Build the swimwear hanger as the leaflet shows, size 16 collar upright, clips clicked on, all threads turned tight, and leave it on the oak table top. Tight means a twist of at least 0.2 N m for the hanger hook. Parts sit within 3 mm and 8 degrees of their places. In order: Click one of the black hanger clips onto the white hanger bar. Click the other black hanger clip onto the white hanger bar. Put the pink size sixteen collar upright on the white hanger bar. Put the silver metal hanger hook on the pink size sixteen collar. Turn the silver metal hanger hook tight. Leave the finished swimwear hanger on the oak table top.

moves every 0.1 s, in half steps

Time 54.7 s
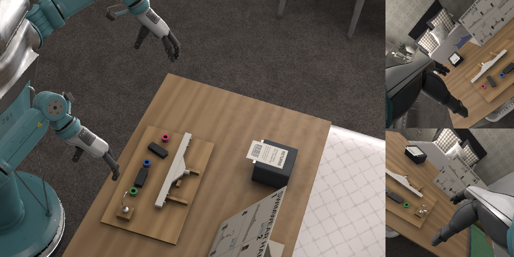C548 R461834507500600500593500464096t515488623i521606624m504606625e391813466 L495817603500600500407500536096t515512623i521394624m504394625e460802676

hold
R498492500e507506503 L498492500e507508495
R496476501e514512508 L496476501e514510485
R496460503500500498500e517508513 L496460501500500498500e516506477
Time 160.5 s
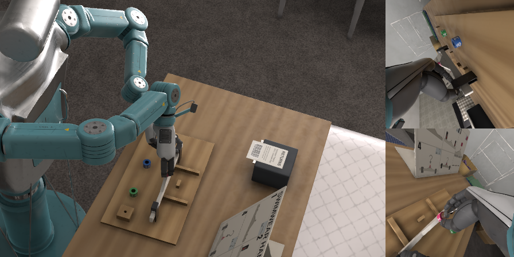C548 R508870538500600500510500401027t514525624i524567625m507568625e462811506 L514879566589537475528499596010t519471624i519437625m506455563e470850672

R502500500500384500500t501499500i499502500m500501500e485470411
R502500500500382502500
R500500500500382502500 Lt505471488
R500498498502382502500
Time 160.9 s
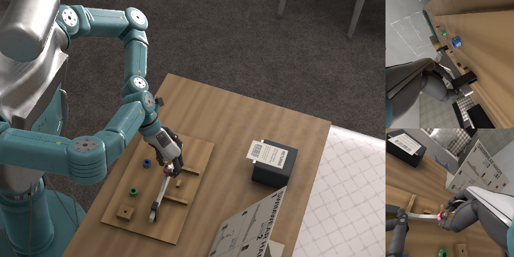C548 R508870538500600500582500442030t515524624i524569625m507569625e458806487 L514879566589537475528499596010t519471624i519437625m506455563e470851672

R500500500502384500500
R502500500502386500500e455504414
R502502500502388502500
R502500500502400500500
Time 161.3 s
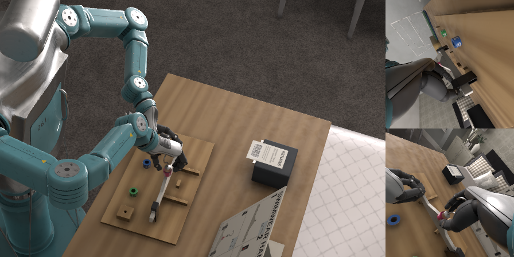C548 R507870538499600499598501522030t515524624i523569625m507569625e449807470 L514879566589537475528499596010t519471624i519436625m506455563e470851672

R502500500502412500500 L500508500
R504498500502420500500
R504498500502424500500
R502500500502424500500 L500506500
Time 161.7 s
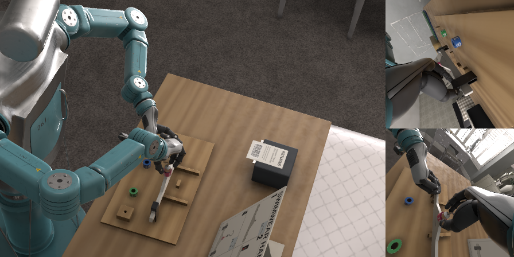C548 R508870538500600500568500573030t515524624i523569625m507569625e447810465 L514879566589537475528499596010t519471624i519436625m506455563e470851672

R502502500500422500500
R502502500500414500500
R500502502500404500500
R500500502500394500500
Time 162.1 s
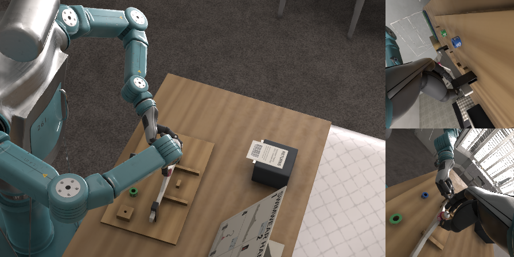C548 R508870538500600500513500599030t515524624i523569625m507569625e451820471 L514879566589537475528499596010t519471624i519436625m506455563e470851672

R500500502500386500500
R498500502500396500500
R498500500498416500500
R498500498498446500500
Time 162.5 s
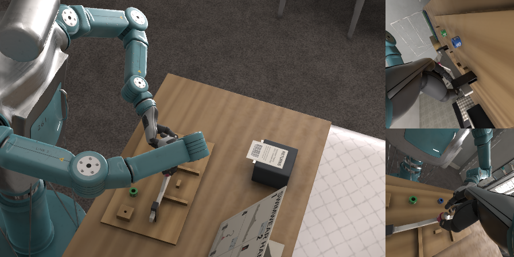C548 R507869539499600502444498583030t515524624i523569625m507569625e460822493 L514879566589537475528499596010t519471624i519436625m506455563e470851672

R500500500498476500500
R502500498496494498500
hold
hold
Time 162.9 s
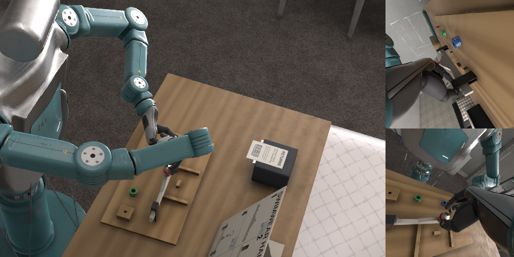C548 R507869538500600500436500576030t515524624i523569625m507569625e461821498 L514879566589537475528499596010t519471624i519436625m506455563e470851672

hold
R502502500t500505500i500495500m500495500
hold
R502502502i500495500m500495500
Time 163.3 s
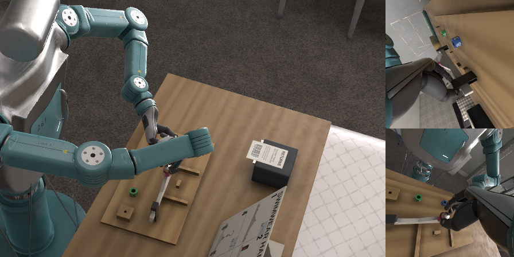C548 R508870538500600500436500577021t515528624i523565625m507565625e461821498 L514879566589537475528499596010t519471624i519436625m506455563e470851672

R502502502t500504500i500495500m500495500
Ri500495500m500495500
R502502500t500503500i500495500m500495500
Rt500498500i500495500m500495500
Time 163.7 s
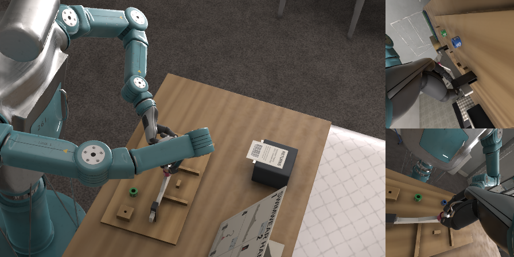C548 R508870539500600500436500577014t516530624i524560626m507559625e461821499 L514879566589537475528499596010t519471624i519436625m506455563e470851672

Ri500499500m500495500
Rt500504499i500498499m500499499
Rt500511498i499495498m499497498
R500500500500504500500t501514497i499494498m499495497
R500500500500516500500t501512497i499494498e495494474
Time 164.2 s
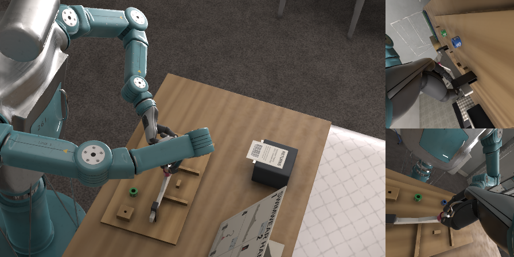C548 R508870539500600500436500577011t515532624i524559625m506557625e461821498 L514879566589537475528499596010t519471624i519436625m506455563e470851672

R502502500500548500500i499493498
R502502500500584500500t501512497i498492498m500495498
R502502498500608500500e453500376
R502500500500614500500t502514496i498492497m500494498 L500508500
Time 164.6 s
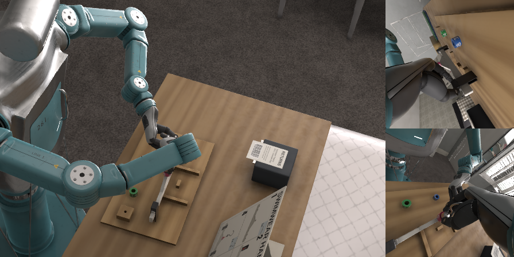C548 R508870539500600499484501599010t514532624i524558626m506557625e455821479 L514879566589537475528499596010t519471624i519436625m506455563e470850672

R500500500502606500500t503516495i498491496m500493497e455464416
R500500500504592498500 L500506500
R500500500502584498500t503517495
R500500500502580500500e484442486
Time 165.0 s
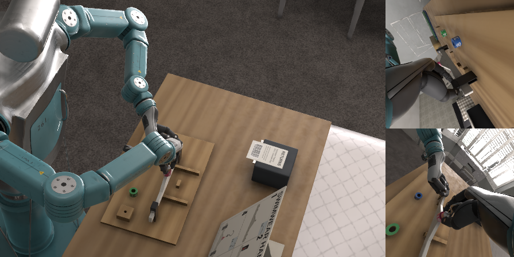C548 R508870538500600499551501586010t514532624i524558625m506556625e448812466 L514879566589537475528499596010t519471624i519436625m506455563e470851672

R500500502502576500500
R500502502502574502500e500492502
R500502502502582502500e509524507
R502502500500594500500 L500508500
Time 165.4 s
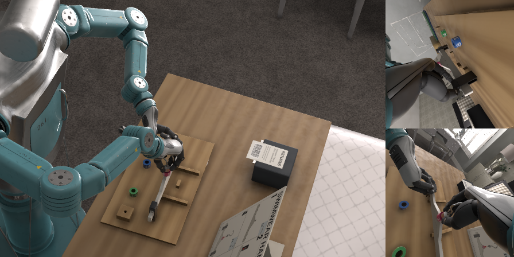C548 R508870538500600500589501546010t514532624i524558625m506556625e448808467 L514879566589537475528499596010t519471624i519437625m506455563e470851672

R502502502500606500500
R502502502500616500500t505517494
R502502502500620500500e547506590
R502502502500622500500
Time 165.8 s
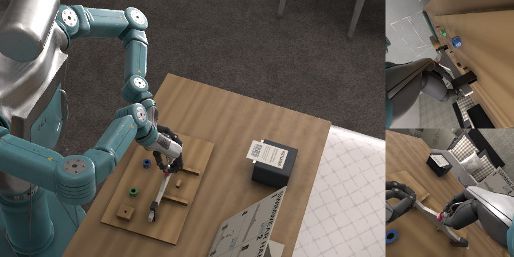C548 R508870538500600500595500469010t514532624i524558625m506557625e455809479 L514879566589537475528499596010t519471624i519437625m506455563e470851672

R500502502500624500500e539514605
R498502502498624500500e531510607
R498502502498622502500
R498502502500622502500e516526599
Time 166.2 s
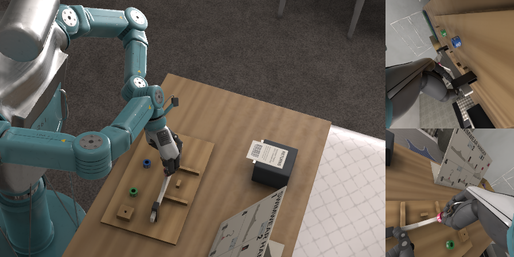C548 R508870538501600500537500407010t514532624i524558625m506557625e462812500 L514879566590537475527499596010t519471624i518436625m506455563e470851672

R496502502500612502500e507506590
R496502502500590502500e502490574
R498500502500560502500
R498500502500528500500e498496524
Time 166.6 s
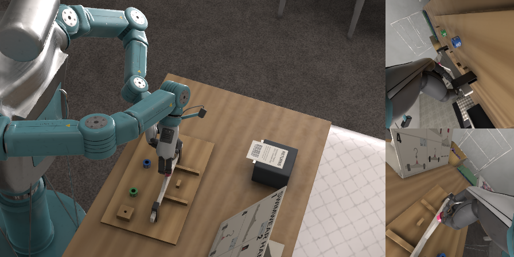C548 R508870538500600500476500403010t515532624i524558625m506557625e462813515 L514879566590537475527499596010t519471624i518436625m506455563e470851672

Rt504514496i498491497m500495498
Rt503511497i499492498m500496499
hold
Ri498492497
hold
Rt502509498i498493498m500497499
Rt501504499i500497499m500499499
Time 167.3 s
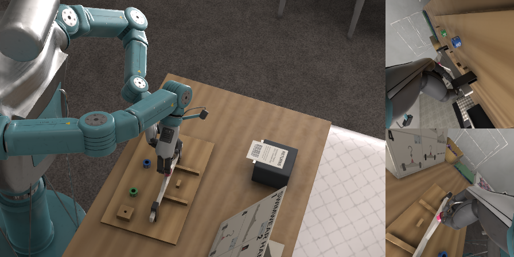C548 R507870538501600500470500405012t515531624i525559626m507557625e462812516 L514879566589537475528499596010t519471624i518436625m506455563e470850672

Rt500499500i501500500m500501500
Rt500499500i500501500m500501500
Rt500498500i500502500m500502500
R500502498500490502500t500498500i500502500m500502500
R500502498500476502500t500495500i500506500m500506500
R502500498500444500500t500493500i499510499m500511500e501494456
